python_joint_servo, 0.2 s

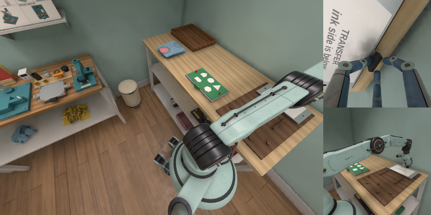R joints 112 73 29 11 63 -5, -319 -739 49, -10 -30 -95, -31 -90 32, 33, tips 0 -24 147, 21 12 146, -21 12 146. Torso joints 210. Base. Camera 22 160 592, 35 -38 -86, -74 -67 0
arm.servo_j([1.953, 1.275, 0.508, 0.196, 1.104, -0.090])
arm.gripper.move(0.033)
arm.move_thumb(0.000, -0.024, 0.147)
arm.move_index(0.021, 0.012, 0.146)
arm.move_middle(-0.021, 0.012, 0.146)
torso.move(0.210)
base.move(0.000, 0.000, 0.000)

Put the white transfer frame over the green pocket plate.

arm.servo_j([1.952, 1.271, 0.531, 0.198, 1.083, -0.094])
arm.move_thumb(0.000, -0.025, 0.146)
arm.move_index(0.021, 0.012, 0.147)
arm.move_middle(-0.021, 0.012, 0.147)
